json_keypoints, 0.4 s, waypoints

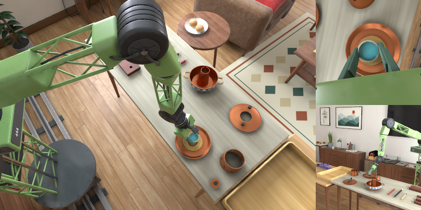R 899 -148 57, 43 -35 -83, -63 -78 0, 51. Camera 676 -482 1109, 7 47 -88, 98 -21 -3
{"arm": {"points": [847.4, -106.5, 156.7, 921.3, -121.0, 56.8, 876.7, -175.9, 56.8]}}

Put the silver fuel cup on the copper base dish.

{"arm": {"points": [849.9, -108.4, 145.6, 923.2, -124.4, 46.0, 880.4, -177.0, 46.1]}}
